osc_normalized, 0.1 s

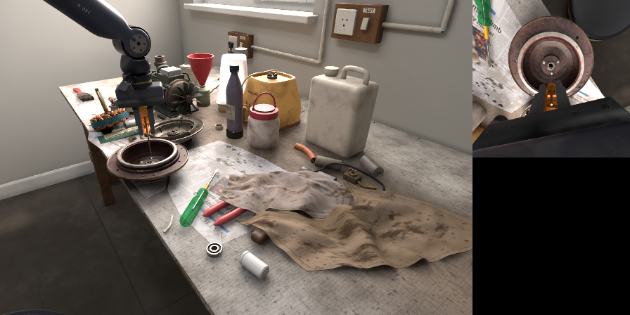R 585 46 124, 1 1 -100, -93 37 -1, 19. Base. Camera 348 -702 461, 50 71 -49, 82 -58 0

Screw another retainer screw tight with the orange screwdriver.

[-0.005, 0.002, 0.000, 0.001, 0.006, -0.351, 1.00, 0.000, 0.000, 0.000]
